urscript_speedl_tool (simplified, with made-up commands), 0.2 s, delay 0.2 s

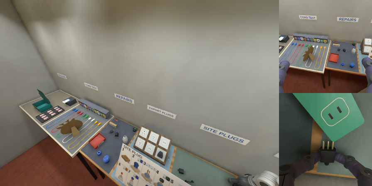R 601 789 177, 8 98 20, -92 0 39, 21, tips 0 -16 145, 0 22 146. L -557 250 104, 24 50 83, 96 1 -28, 126, tips 0 75 146, 0 -74 147. Base. Camera 805, 0 54 84, 100 0 0

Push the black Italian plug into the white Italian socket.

right: speedl(in_tool([-0.050, 0.112, -0.103, 0.18, -0.10, 0.77]), a=5)
right: rq_move(242)
right: set_thumb([0.000, -0.010, 0.010])
right: set_index([0.000, 0.010, 0.015])
left: speedl(in_tool([0.000, 0.003, -0.003, 0.00, 0.00, 0.00]), a=5)
left: rq_move(0)
left: set_thumb([0.000, 0.000, 0.000])
left: set_index([0.000, 0.000, 0.000])
set_base([0.000, 0.000, 0.00])
